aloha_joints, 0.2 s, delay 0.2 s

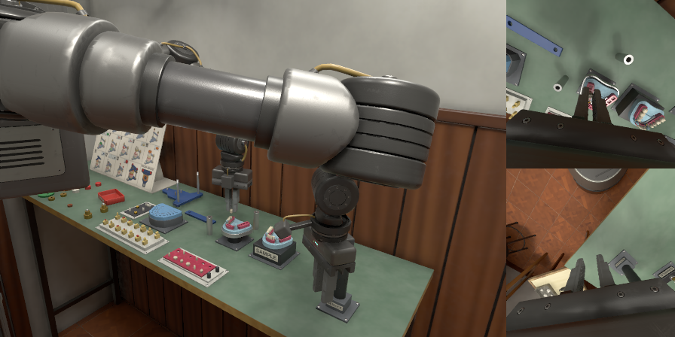R joints 81 36 -103 97 -72 -9 159, 503 -268 138, 0 1 -100, 15 99 1, 23. L joints 85 23 -119 88 -59 -4 19, 525 208 98, 0 0 -100, 69 -72 0, 9. Torso joints 920. Base. Camera 115 -726 587, 43 84 -34, 89 -45 2
[1.477, 0.395, -2.079, 1.533, -1.024, -0.065, 0.331, 0.08, 1.413, 0.633, -1.801, 1.701, -1.258, -0.166, 2.775, 0.21, 0.920, 0.000, 0.000, 0.000]

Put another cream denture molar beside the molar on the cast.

[1.475, 0.398, -2.084, 1.526, -1.016, -0.065, 0.301, 0.00, 1.413, 0.633, -1.801, 1.701, -1.258, -0.165, 2.776, 0.21, 0.920, 0.000, 0.000, -0.001]
